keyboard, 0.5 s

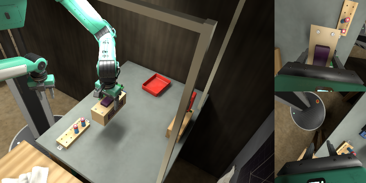R -409 767 724, 0 100 0, 97 0 23, 45. L -92 729 660, -1 100 1, -85 -1 53, 74. Camera 903, 4 70 72, 100 -6 0

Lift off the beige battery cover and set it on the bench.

L> d2 f52 s104 x10
